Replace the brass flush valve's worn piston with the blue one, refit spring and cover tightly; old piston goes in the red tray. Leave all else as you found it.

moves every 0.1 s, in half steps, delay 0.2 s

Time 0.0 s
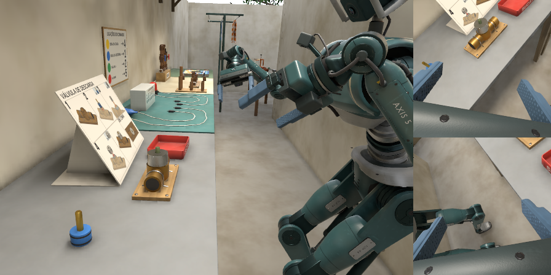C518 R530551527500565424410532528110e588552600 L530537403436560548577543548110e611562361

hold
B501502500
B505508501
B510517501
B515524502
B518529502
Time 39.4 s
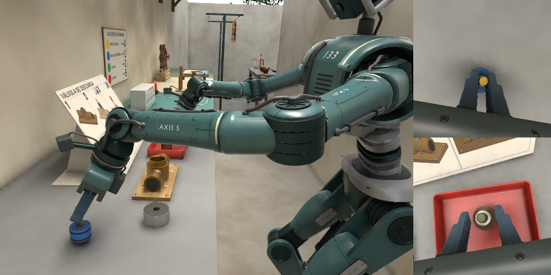C518 R466589518447585499499500600036e553550565 L439588382452587493487500599012e534533356

R500510500 L526444548500510500500
L534448565500516498500
L541452578500518498500
L542460586500518498500
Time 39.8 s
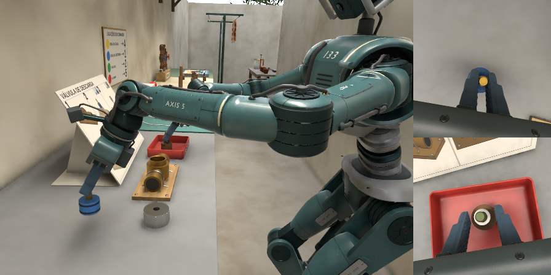C518 R466591518447585499499500600036e554551565 L443575390451587496493500600012e535529354

L542464588500518498500
L539476591500518500500e484488518
L537484595500520500500
L534490599500520500500
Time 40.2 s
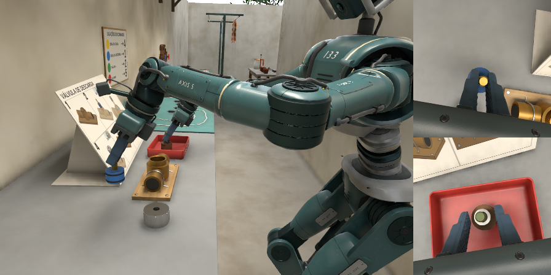C518 R466591518447585499499500600036e554551565 L453567410452588504508500600012e533526356

L534492599502518500500
L534494599502518500500
L532494597500520500500
L531496594500518500500
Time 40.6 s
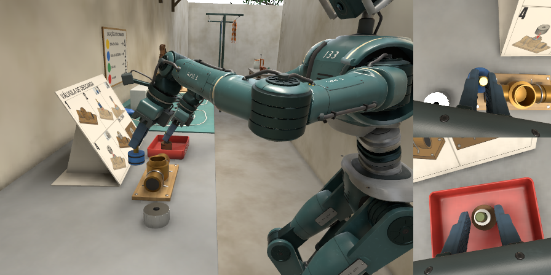C518 R466591518447585499499500600036e554551565 L460565429453587510520500598012e529525361

L530502586500516502500
L524510567502512502500
R500500500 L516516546502510500500e489504525
L509518523e494502513
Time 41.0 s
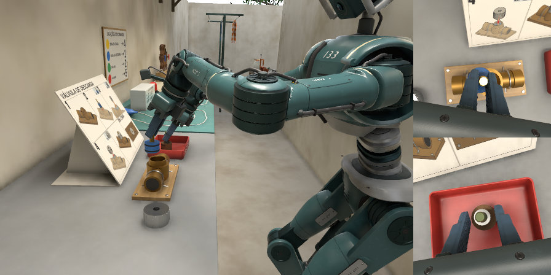C518 R466591518447585499499500600036e554551565 L466565448454587516533501594012e524526371

L503516508
L500512502
hold
L500500498
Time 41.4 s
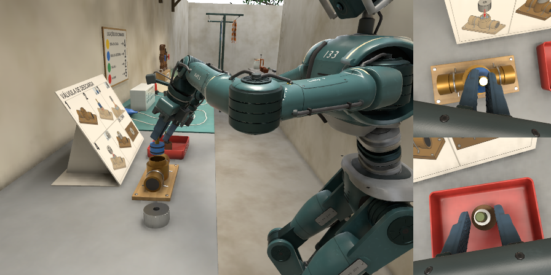C518 R466591518447585499499500600036e554551565 L468569453454587518536500593012e522527374

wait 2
L500502500
L502506500
L502512500
L502516498
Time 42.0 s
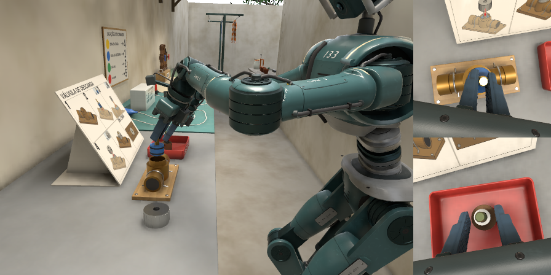C518 R466591518447585499499500600036e554551565 L468569452454587518536500593012e522527374

L502522498
L502528500
L500532500
L500532500
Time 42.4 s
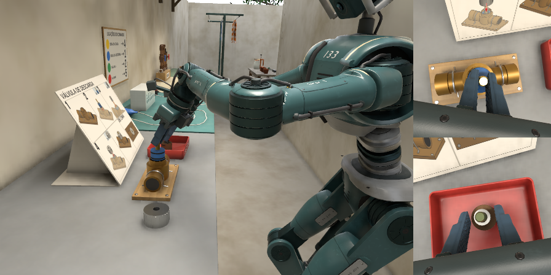C518 R466591518447585499499500600036e554551565 L468574452454587518535500593012e523530373

L500528500
L500524500
L500516500
L500508500
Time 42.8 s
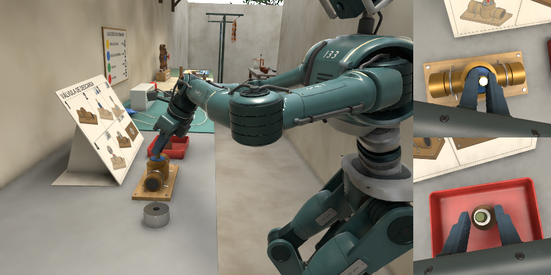C518 R466591518447585499499500600036e554551565 L468580452454587518536500593012e523533373

L500504500
hold
hold
R500502500500500500464 L500502500498500500540
L500502500498500500540
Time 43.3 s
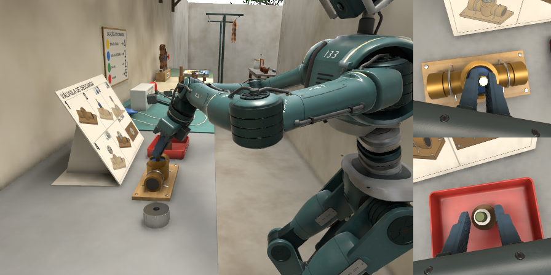C518 R466591518447585499499500600036e554551565 L468581452454587518536500593012e523533373

R500500500 L500500500500500500540
L500500500500500500540
L500500500500500500540
L500500500500500500532
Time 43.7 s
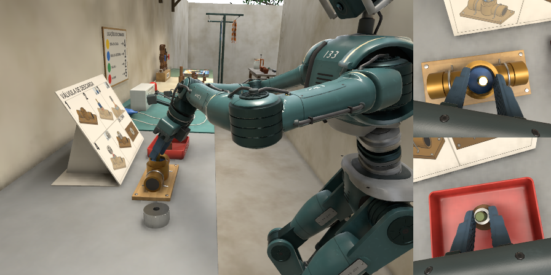C518 R466591518447585499499500600020e554551565 L468582452454587517535500593044e523533374

L500500500
hold
hold
hold
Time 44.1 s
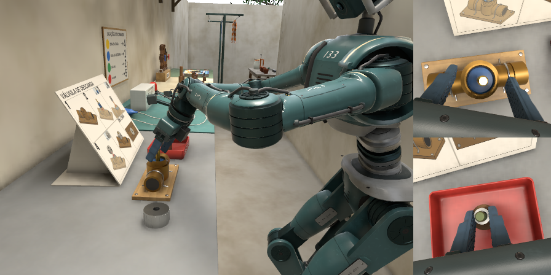C518 R466591518447585499499500600020e554551565 L468582452454587517535500594076e523533374

R500494500 L500494500
R500486500 L500482500
R500472500 L500464500
R500460500 L500450500
R500452500 L502446486502498500500
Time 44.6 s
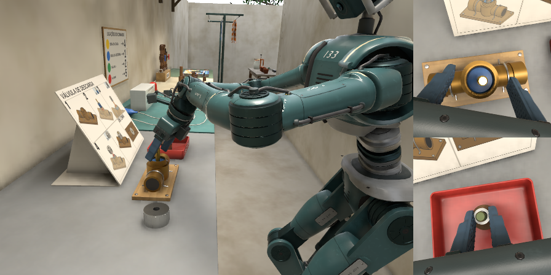C518 R466590518447585499499500600020e554551565 L468580452454587517536500593076e523532374

R500448500 L503452458502494498500
R500448484500498500500 L506466438507482493500
R501452458500492498500 L507484430516464488500
R502458432500488498500 L508496434523444481500
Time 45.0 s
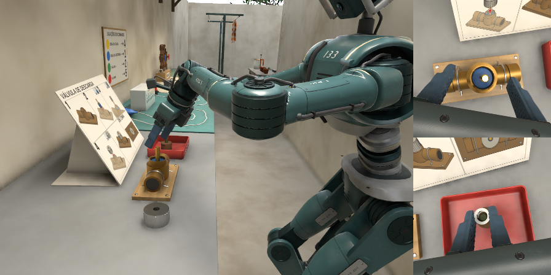C518 R466579518447585499499500600020e551546565 L469568447454587517532498595076e525527368

R503464414500484500500 L507504442529426473500e518500472
R502470403500482500500 L508508451532414472500
R502472398500480498500 L508508451530408471500
R503476396500480500500 L508508451529406473500
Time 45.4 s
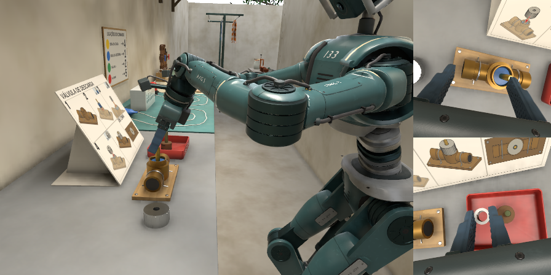C518 R466571505448585495491500600020e546543560 L470568435460591515494482598076e529528362

R505484396500480500500 L506508450527404475500
R505490396500480500500 L508512455523404475500
R503496394500480500500 L508514455521402474500
R503500396500482502500 L507520457517404476500e507506493
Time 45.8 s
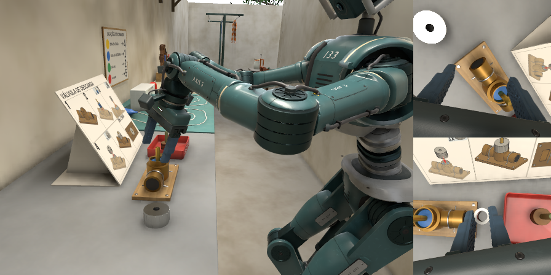C518 R467566483449585488476500597020e539541547 L472569424470595511430471566076e532530358

R502500398498482502500 L507526459515402478500e507504493
R503506410498484502500 L507528461511400479500e507504493
R502512434500488502500 L509530461508400481500
R501516458500492502500 L507530461506400481500
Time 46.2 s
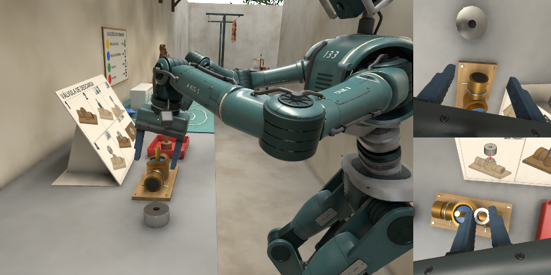C518 R468566458452585480462500592020e533539529 L474574414483598506402484489076e534531356

R500516480500496500500 L507528463504400482500
R501514492 L506530466502408486500
L506534470499422488500
L505532476499442490500
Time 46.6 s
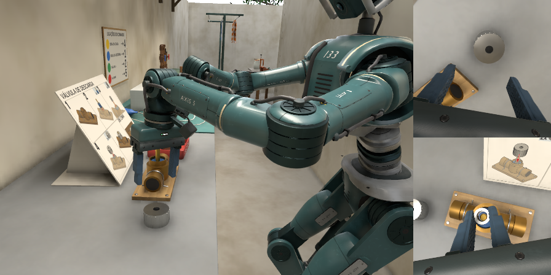C518 R468568451452585477457500590020e533540525 L475580407493600503427497432076e534534356

L501526488499468496500
L500518496498486498500
hold
hold
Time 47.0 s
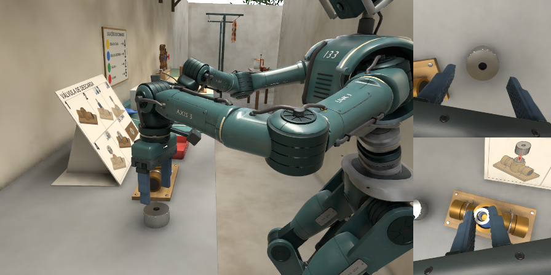C518 R468569450452585477457500590020e533540525 L476586402500600501463501407076e535536356

hold
R500502502 L500510500500500502500
R502506502 L502524500
R502512500 L502538500
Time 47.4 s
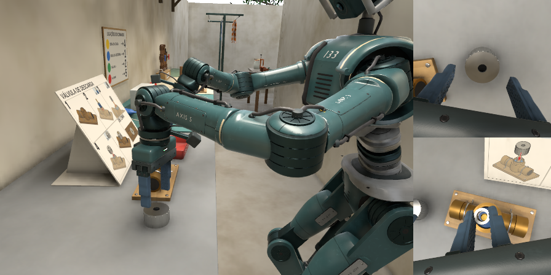C518 R468569450452585477457500590020e533540525 L476587402500600500465500406076e535537356

R502518500 L502544500
R500524500 L500544500
R500528500 L500538500
R500532500 L500526500
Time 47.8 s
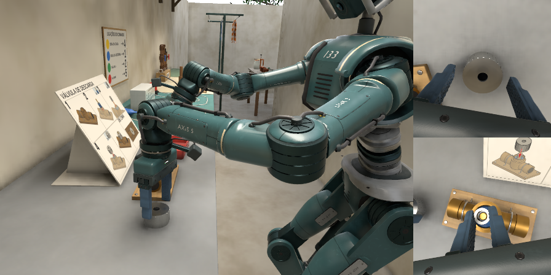C518 R469573451452585478457500590020e534542526 L476596402500600500465500406076e536540356

R500534500 L500516500e500500500
R500528500 Le498496500
R500524500 L500502500
R500516500
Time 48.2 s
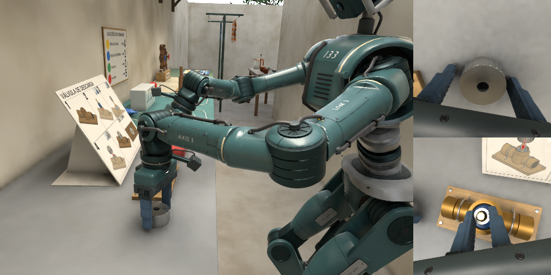C518 R469580451452585477457500590020e535545526 L476600402500600500465500406076e536541356

R500510500
hold
hold
hold
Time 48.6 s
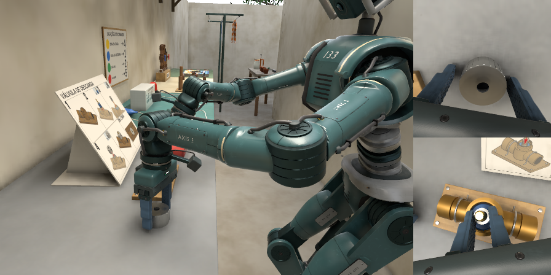C518 R469582451452585477457500590020e535546526 L476600402500600500465500406076e536541356

R500500500500500500513 L500500500500500500460
L500500500500500500460
L500500500500500500460
L500500500500500500460
L500500500500500500490
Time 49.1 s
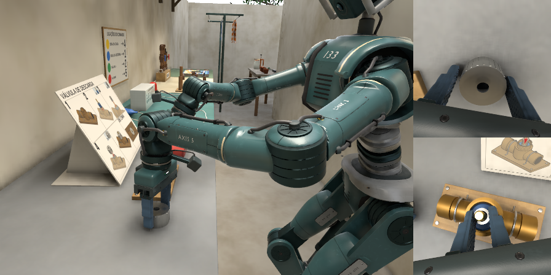C518 R469582451452585477457500590020e535546526 L476600402500600500465500406062e536541356

L500500500500500500490
L500500500500500500490
hold
R500494500 L500492500
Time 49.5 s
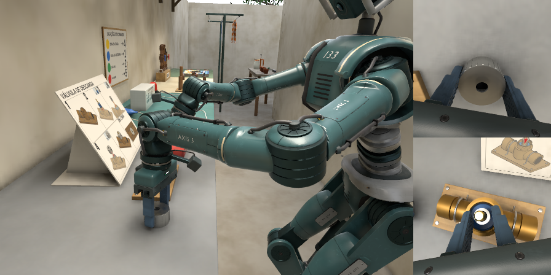C518 R469582451452585477457500590032e535546526 L476600402500600500465500406057e536541356

R500482500 L500480500
R500468500 L500460504500494500500
R500454498 L499442510500484500500
R502450498 L495430522500466500500
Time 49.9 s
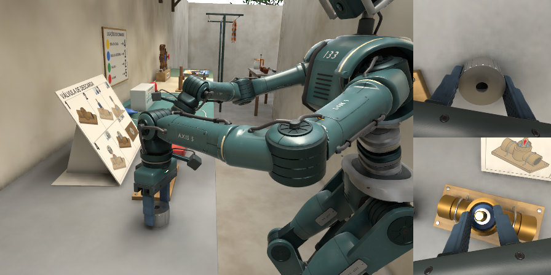C518 R469581451452585478457500590033e535546526 L476599402500600500465500406057e536541356

R500454500 L493426537500442500500
R506466535500506498500 L491426553500420500500
R515476594500516496500 L492426564500404500500e464480544
R520482629500522496500 L491434569500398500500e464478550
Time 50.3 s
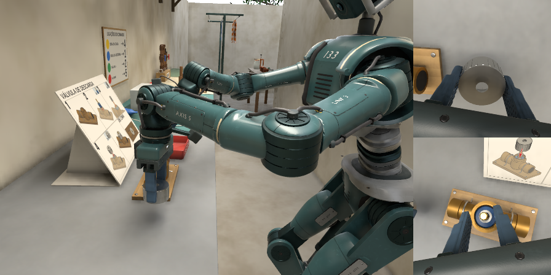C518 R469570451452585478457500590033e533540528 L475583408500600500498500400057e531536361

R519486623500522496500 L489442575500394502500e463476556
R517488607500520496500 L488458581500394502500e464474560
R518490601500520496500 L487476587500394502500e465478568
R518488603500520498500 L487488593502394500500e468490577
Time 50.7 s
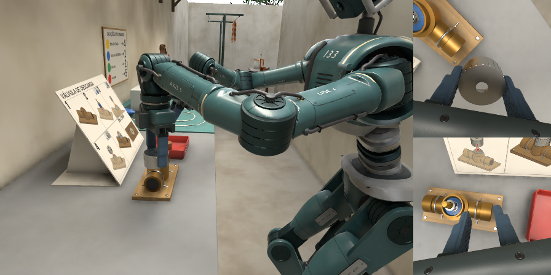C518 R473566475452586485471501596033e538541546 L473570423500600500566500425057e523531372

R518488601500518498500 L488496595502396502500e474498579
R516486597502518498500 L489502587500404502500e481500576
R515486592502518498500 L489508571500420502500
R513490578500516498500 L492512549502446502500
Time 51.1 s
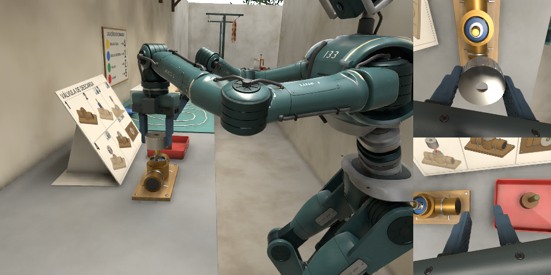C518 R476563497451587492485501599033e546540561 L471568443500600500600500492057e517530389

R509492558500510498500 L497514526502470502500
R506496535500506498500 L499510510500486500500
hold
L500502502
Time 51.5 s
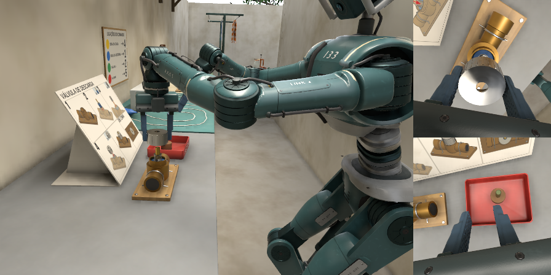C518 R478561511451587497494501600033e550539567 L469570451500600500597500526057e517531395

L500500500
hold
L500500500
L500504500
L500508502
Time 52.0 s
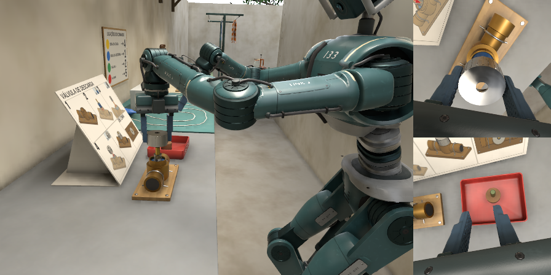C518 R479561513452588497495501600033e551539568 L469571452500600500596500528057e516531396

L500514502
L500520502
L500528500
L500532500
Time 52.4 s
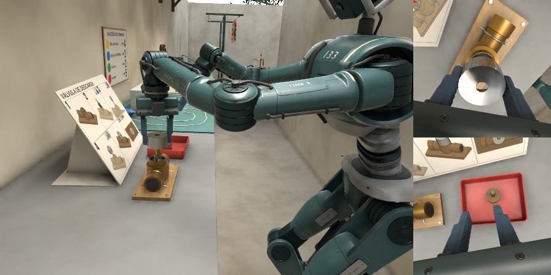C518 R479561513452588497495501600033e551539568 L469573452500600500596500528057e517533396

L500534500
L500532500
L500528500
L500520500
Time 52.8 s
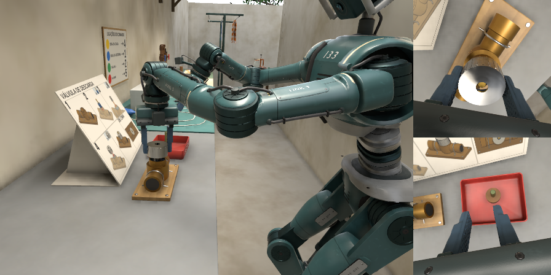C518 R479561513452588497495501600033e551539568 L469580452500600500596500528057e517535396

L500512500
L500506500
hold
hold
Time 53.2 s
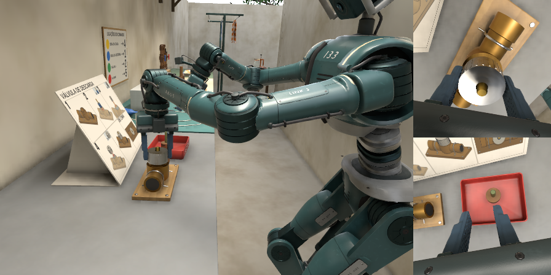C518 R479561513452588497495501600033e551539568 L469584452501600500596499528057e518538396

L500502502500546502500
L500502502500590500500e499486494
L500502502500608500500
R500500502 L498502502500612500500
L498502502500612498500
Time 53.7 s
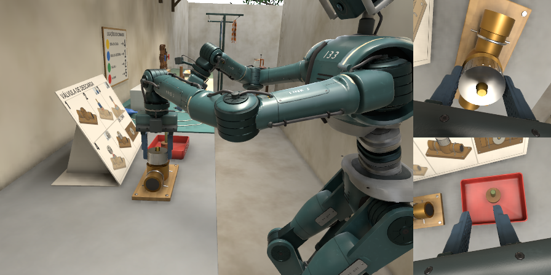C518 R479561513452588497495501600033e551539568 L469584452500600500599500487057e517536395

L498502502500614498500
L498502502500614498500
L498502502500612498500e496486501
L496502503498612498500
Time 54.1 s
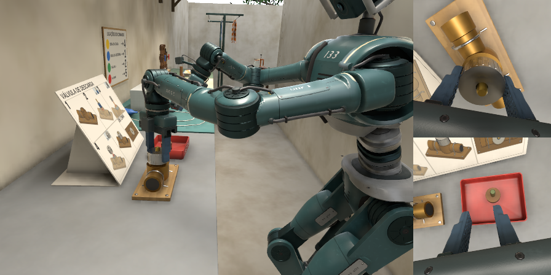C518 R479561513452588497495500600033e551539568 L469584452500600500566500425057e517535395

L496502503498612498500
L496502503498612498500
L496502503498612498500
L496502503498614500500e498488504
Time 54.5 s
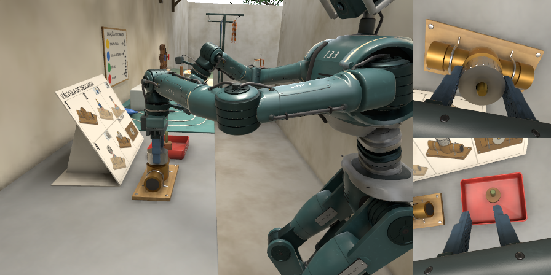C518 R479561513452587497495500600033e551539568 L470584452500600501481501402057e517533394

L495502505498612500500
L495502505498612500500
L497502506498614500500
L497500506498612500500
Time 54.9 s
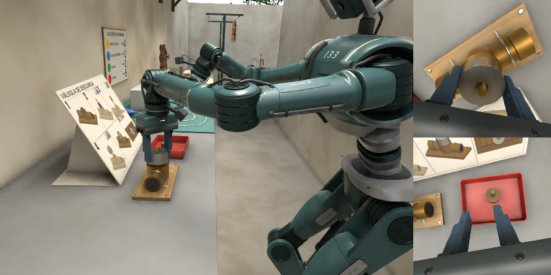C518 R479561513452588497495500600033e551539568 L469584452500600500422501438057e517532394

L497500506498614500500e497490506
L497500508498614500500
L499500508498612500500
L499500506498614500500
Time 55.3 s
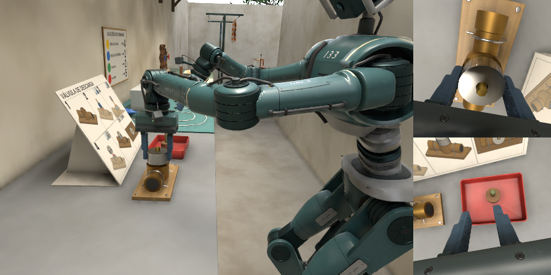C518 R479561513452588497495500600033e551539568 L469584452500600500403500525057e517530394

L499500506498614498500e500490504
R500500500 L499500506498612498500
L499500506498612498500
L501500506498612498500
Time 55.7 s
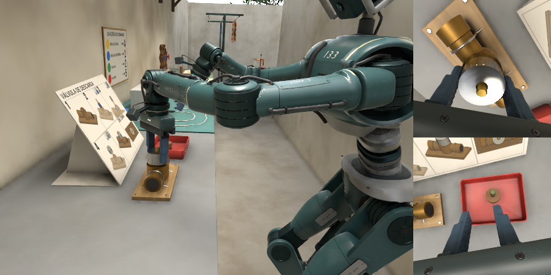C518 R479561513452588497495500600033e551539568 L469584452499600501452499588057e517529393

L501500504498614498500e497490506
L501500504496614500500
L500500504496604500500
L500500504496568500500
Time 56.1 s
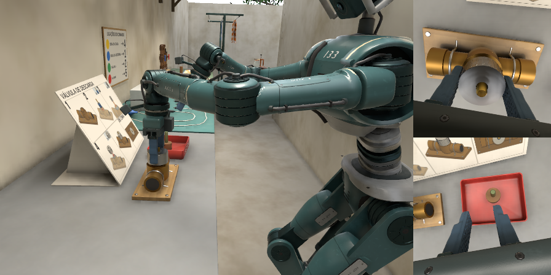C518 R479561513452588497495500600033e551539568 L469584452500600501521499598057e517529393

hold
hold
L500500502
L500500500500500500500
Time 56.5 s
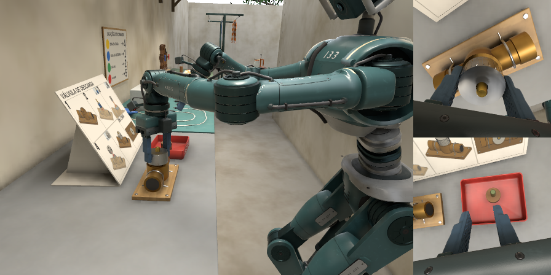C518 R479561513452588497495501600033e551539568 L469584452500600501565499576057e516528393

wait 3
L500500502498492500511
L500500504498480500500
L500500502498444502500
L500502500500408502500
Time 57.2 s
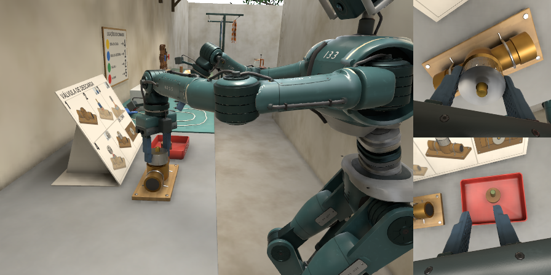C518 R479561513452588497495501600033e551539568 L469584452500600501564499577060e516528394

L500502498500390500500
L500500500500386500500e500498502
L500498500500386502500
L500498500500386502500
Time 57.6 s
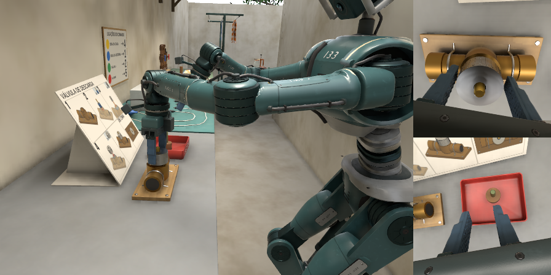C518 R479561513452588497495501600033e551539568 L469584452500600500511500599068e517530394

L500502498500388500500
L500502500502386500500
L500500500500386502500e500504502
L500500500500386502500
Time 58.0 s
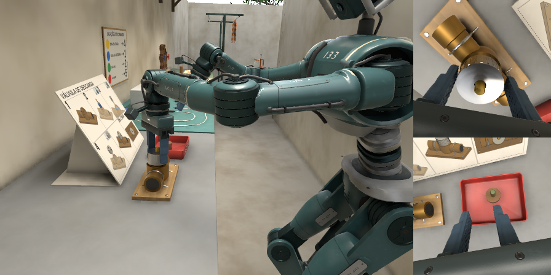C518 R479561513452588497495501600033e551539568 L469584452500600500434500575068e517530394

L500500500500386502500
L502502500502386500500e500500498
L500500500502388500500
L500498500500388500500
